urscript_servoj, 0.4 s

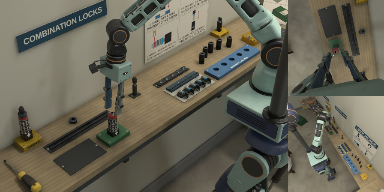R joints -32 37 24 94 -14 47 -30, 376 432 138, 0 12 -99, 100 0 0, 40. Torso joints 417. Base. Camera -614 1270 1154, 57 -56 -60, -71 -71 0
servoj([-0.5590, 0.6444, 0.4147, 1.6399, -0.2360, 0.8186, -0.5287])
rq_move(181)
set_torso([0.417])
set_base([0.000, 0.000, 0.0000])

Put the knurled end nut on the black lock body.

servoj([-0.6350, 0.6883, 0.3401, 1.4879, -0.2118, 0.8969, -0.3103])
rq_move(176)
